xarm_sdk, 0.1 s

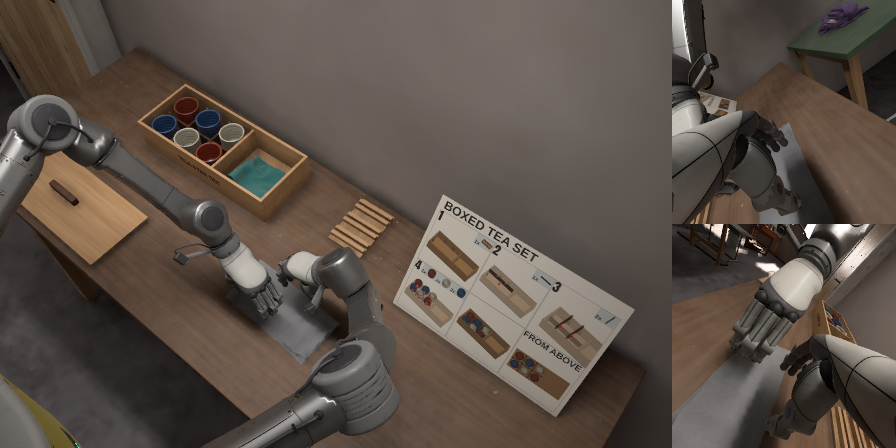R 649 -48 76, 0 2 -100, 2 100 2, 71, tips 11 7 134, 25 95 135, 7 95 135, -12 95 131. L 561 19 74, 0 -2 -100, -2 100 -2, 70, tips 12 -8 134, 25 -94 135, 7 -95 135, -11 -95 131. Base. Camera 224 -554 1300, 41 38 -83, 66 -75 -2
right.set_servo_cartesian([649.1, -48.3, 75.6, 178.6, 0.2, 178.7])
right.set_gripper_position(583)
right.move_thumb(11.5, 7.4, 134.4)
right.move_index(25.0, 94.5, 135.5)
right.move_middle(6.7, 94.9, 135.4)
right.move_ring(-11.7, 94.7, 131.5)
left.set_servo_cartesian([561.0, 19.2, 74.2, -178.9, 0.1, -179.1])
left.set_gripper_position(577)
left.move_thumb(11.5, -7.7, 134.3)
left.move_index(25.1, -94.2, 135.1)
left.move_middle(6.7, -94.5, 135.2)
left.move_ring(-11.5, -95.0, 131.3)
base.move(0.0, 0.0, 0.0)

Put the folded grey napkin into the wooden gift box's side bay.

right.set_servo_cartesian([649.4, -33.4, 66.5, 179.0, 0.2, 179.7])
right.move_thumb(11.2, 8.1, 134.4)
right.move_index(24.9, 94.2, 135.5)
right.move_middle(6.6, 95.1, 135.5)
right.move_ring(-11.7, 94.9, 131.5)
left.set_servo_cartesian([563.3, 4.2, 66.2, -179.0, 0.0, -180.0])
left.set_gripper_position(579)
left.move_thumb(11.0, -7.6, 134.2)
left.move_index(25.0, -94.2, 135.1)
left.move_middle(6.6, -94.7, 135.3)
left.move_ring(-11.4, -94.9, 131.3)
base.move(-0.2, -0.1, 0.0)
